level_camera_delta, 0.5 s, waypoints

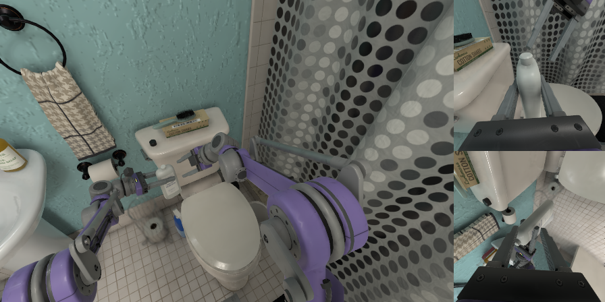R -170 629 498, -69 70 18, 38 56 -73, 48. L -231 673 499, 80 26 53, 55 0 -83, 38. Camera 1467, 0 73 68, 100 0 0

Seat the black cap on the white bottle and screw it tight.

R501467533527478473500 L500499500501501500490
